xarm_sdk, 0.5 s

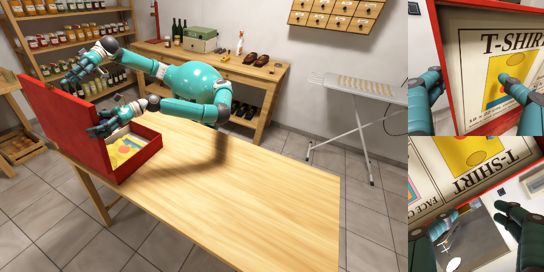R 753 -84 418, 95 15 -28, -1 90 44, 56, tips 0 -37 146, 12 36 146, -12 36 147. L 807 56 305, 90 -42 -10, -42 -91 -4, 70, tips 0 44 145, 12 -42 147, -12 -43 147. Base. Camera 1081 647 714, -69 -36 -63, -50 86 5
right.set_servo_cartesian([752.9, -83.5, 417.5, 122.7, 58.2, 127.4])
right.set_gripper_position(381)
right.move_thumb(0.0, -37.4, 145.9)
right.move_index(11.5, 36.2, 146.5)
right.move_middle(-11.5, 36.2, 146.6)
left.set_servo_cartesian([806.9, 55.6, 305.2, -160.1, -84.0, -44.7])
left.set_gripper_position(470)
left.move_thumb(0.0, 44.3, 145.0)
left.move_index(11.5, -41.8, 146.9)
left.move_middle(-11.5, -43.3, 146.7)
base.move(0.0, 0.0, 0.0)

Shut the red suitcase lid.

right.set_servo_cartesian([752.7, -83.8, 417.6, 122.7, 58.2, 127.4])
right.move_thumb(0.0, -37.1, 145.9)
right.move_index(11.5, 36.4, 146.9)
right.move_middle(-11.5, 36.6, 146.1)
left.set_servo_cartesian([791.7, 53.2, 303.2, -155.9, -84.6, -49.3])
left.set_gripper_position(454)
left.move_thumb(0.0, 43.8, 145.2)
left.move_index(11.5, -41.5, 147.0)
left.move_middle(-11.5, -39.9, 146.4)
base.move(0.1, 0.0, 0.0)
